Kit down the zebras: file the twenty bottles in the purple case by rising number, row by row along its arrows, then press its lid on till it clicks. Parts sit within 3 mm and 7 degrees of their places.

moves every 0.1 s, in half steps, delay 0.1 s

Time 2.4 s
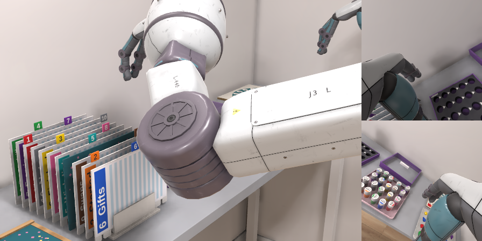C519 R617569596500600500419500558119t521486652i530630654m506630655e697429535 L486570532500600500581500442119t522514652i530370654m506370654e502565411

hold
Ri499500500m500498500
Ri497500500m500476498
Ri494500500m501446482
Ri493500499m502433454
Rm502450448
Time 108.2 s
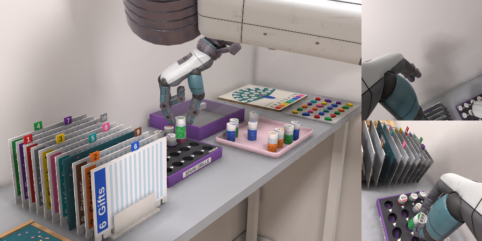C519 R497600540500600499400500490010t521536653i524577654m509555579e635541579 L478500519500600500581500442119t522514652i530370654m506370654e495511409

R456548471
R485560492e484524488
R503544503
hold
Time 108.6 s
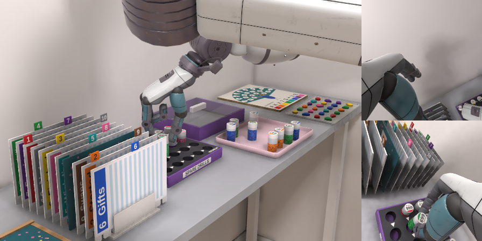C519 R489610534501600500400501490010t521536653i524577654m509555579e624546574 L477500519500600500581500442119t522514652i530370654m506370654e495511409

R502500499
hold
hold
hold
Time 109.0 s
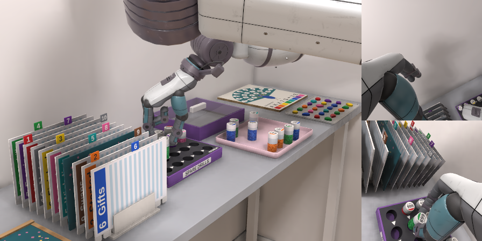C519 R490610534500600500400500490010t521536653i524577654m509555579e624547574 L478500519500600500581500442119t522514652i530370654m506370654e495511409

R499506502
R499510502
R499514502
R500512500
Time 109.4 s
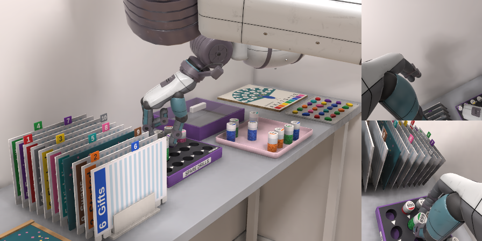C519 R490612535500600500400500490010t521536653i524577654m509555579e624547573 L478500519500600500581500442119t522514652i530370654m506370654e495511409

R499508498
hold
R500500500
hold
R500504500t501513497i502488497m500501500
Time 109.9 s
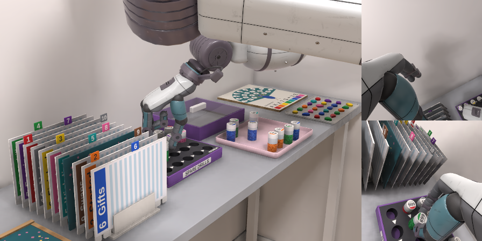C519 R489613535500600500400500490010t521536653i524577654m509555579e624548573 L478500519500600500581500442119t522514652i530370654m506370654e495511409

R500518500t500504499i500496499m500501500
R500532500t500499500i500500499m500499500
R500526500i500500499m500499500
Rt500499500i500501500
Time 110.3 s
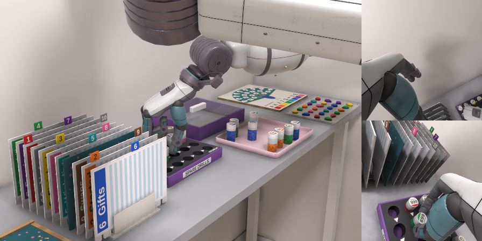C519 R489618535500600500400500490012t521535653i523578654m509555579e624550573 L478500519500600500581500442119t522514652i530370654m506370654e495511409

Rt500499500
Rt500497500i499503500
R500498500t500493500i499508500m500500502
R500492500t500493500i499509500m500499509
